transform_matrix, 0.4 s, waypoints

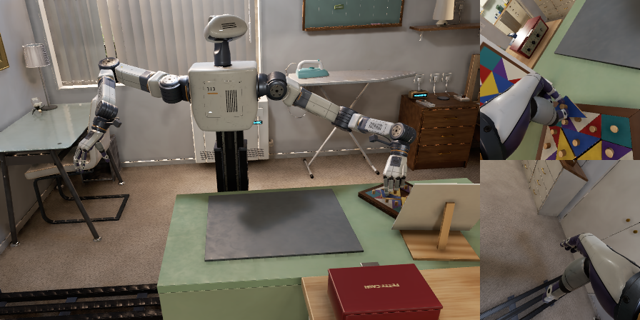R 320 -519 1021, 0 0 -100, 77 -64 0, 96, tips 15 -12 123, 21 106 124, 4 106 125, -13 107 122, -28 104 102. L 425 624 934, -1 1 -100, -90 44 1, 2, tips 15 -33 125, 16 -57 126, 7 -44 71, -10 -41 63, -21 -39 57. Base. Camera 1745 164 1684, -91 -6 -42, -5 100 -4
right matrix: 0.639 0.769 0.003 0.320 0.769 -0.639 0.002 -0.519 0.003 0.001 -1.000 1.021; gripper: 0.096; thumb: 0.015 -0.012 0.123; index: 0.021 0.106 0.124; middle: 0.004 0.106 0.125; ring: -0.013 0.107 0.122; little: -0.028 0.104 0.102
left matrix: -0.442 -0.897 -0.010 0.425 -0.897 0.442 0.013 0.624 -0.007 0.014 -1.000 0.934; gripper: 0.002; thumb: 0.015 -0.033 0.125; index: 0.016 -0.057 0.126; middle: 0.007 -0.044 0.071; ring: -0.010 -0.041 0.063; little: -0.021 -0.039 0.057
base: 0.000 0.000 0.000

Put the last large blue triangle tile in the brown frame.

right matrix: 0.639 0.769 0.002 0.320 0.769 -0.639 0.001 -0.520 0.002 0.001 -1.000 1.021
left matrix: -0.552 -0.834 -0.020 0.363 -0.834 0.552 0.015 0.705 -0.002 0.025 -1.000 0.929; gripper: 0.000; thumb: 0.015 -0.037 0.124; index: 0.017 -0.053 0.125
